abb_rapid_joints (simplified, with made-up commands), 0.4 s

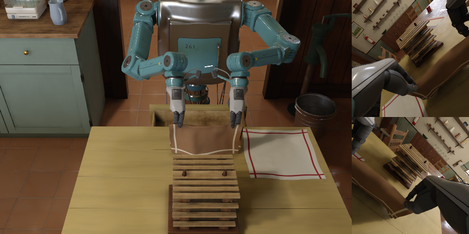R joints 76 10 -42 79 25 -94 38, 662 -99 951, 0 0 -100, 100 0 0, 0, tips 16 40 123, 18 54 124, 6 45 63. L joints 96 21 -78 78 53 -78 56, 663 95 951, 0 0 -100, -100 0 0, 0, tips 15 -38 125, 16 -52 126, 6 -45 63. Torso joints 228. Base. Camera 1661 -116 1779, -78 0 -62, 0 100 0
T_ROB_R: MoveAbsJ [75.6,10.0,-41.6,78.8,24.8,-93.9,37.8], v10, fine, tool0;
T_ROB_R: g_MoveTo 0.0;
T_ROB_R: Set_thumb [16.2,40.4,123.3];
T_ROB_R: Set_index [18.2,54.0,124.1];
T_ROB_R: Set_middle [6.3,45.3,62.6];
T_ROB_L: MoveAbsJ [96.3,21.1,-77.9,78.0,52.8,-78.1,56.5], v10, fine, tool0;
T_ROB_L: g_MoveTo 0.0;
T_ROB_L: Set_thumb [14.6,-38.0,125.2];
T_ROB_L: Set_index [16.5,-51.8,125.7];
T_ROB_L: Set_middle [6.4,-44.8,62.8];
Set_torso [228.3];
Set_base [0.0,0.0,0.0];

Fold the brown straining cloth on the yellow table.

T_ROB_R: MoveAbsJ [75.0,10.2,-41.7,79.2,24.6,-93.6,37.9], v10, fine, tool0;
T_ROB_R: Set_thumb [17.3,55.4,117.2];
T_ROB_R: Set_index [19.0,40.7,118.5];
T_ROB_R: Set_middle [6.3,44.6,62.7];
T_ROB_L: MoveAbsJ [95.9,21.2,-78.0,78.3,52.5,-77.9,56.8], v10, fine, tool0;
T_ROB_L: g_MoveTo 0.1;
T_ROB_L: Set_thumb [17.1,-59.1,116.9];
T_ROB_L: Set_index [20.1,-31.3,116.6];
T_ROB_L: Set_middle [6.4,-44.8,62.7];
